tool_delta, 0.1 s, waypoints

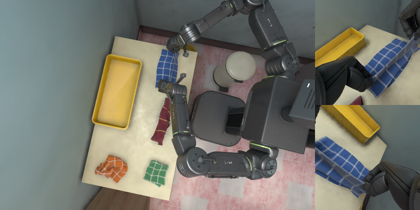R 91 925 365, 25 97 -6, -94 25 22, 0, tips 12 32 103, 18 38 104, 3 36 105, -11 38 103, -23 40 91. L 56 926 183, 32 94 13, 89 -26 -37, 0, tips 12 -28 104, 16 -39 105, 3 -36 105, -11 -38 102, -23 -40 92. Base. Camera 995, 0 100 8, 100 0 0

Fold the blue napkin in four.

R500509500499500500500t504522489i498485492m501494496r500500500l500500500 L499491500498500499500t501488496i500510496m501501499r500499500l500500500 B500500500
